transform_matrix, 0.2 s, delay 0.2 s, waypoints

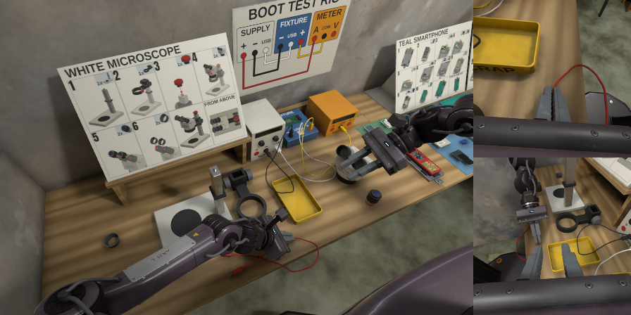R 401 -216 212, 12 82 -56, 99 -14 0, 29. L 363 -49 16, 0 -71 -71, -100 1 0, 3. Base. Camera 129 204 762, 60 -24 -77, -38 -92 -1
right matrix: 0.077 0.990 0.121 0.401 0.558 -0.143 0.818 -0.216 0.827 0.004 -0.563 0.212; gripper: 0.029
left matrix: -0.005 -1.000 -0.003 0.363 -0.707 0.006 -0.708 -0.049 0.708 -0.002 -0.707 0.016; gripper: 0.003
base: 0.000 0.000 0.000

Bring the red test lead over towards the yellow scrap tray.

right matrix: 0.078 0.990 0.121 0.401 0.558 -0.143 0.817 -0.216 0.826 0.004 -0.564 0.212
left matrix: -0.005 -1.000 -0.003 0.363 -0.706 0.006 -0.708 -0.050 0.708 -0.001 -0.706 0.015; gripper: 0.028
